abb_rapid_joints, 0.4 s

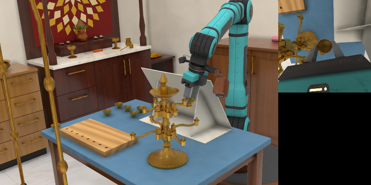R joints -44 -10 112 -16 80 -75, 452 293 207, 16 -22 -96, -84 -54 -2, 47. Base. Camera 1002 1486 642, -27 -92 -29, -95 30 -7
MoveAbsJ [-43.9,-9.6,111.6,-15.9,80.5,-75.4], vmax, fine, tool0;
g_MoveTo 46.6;
Set_base [0.0,0.0,0.0];

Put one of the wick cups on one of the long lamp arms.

MoveAbsJ [-48.0,-6.6,111.2,-14.2,76.4,-72.3], vmax, fine, tool0;
g_MoveTo 36.6;
Set_base [-0.1,0.0,0.0];
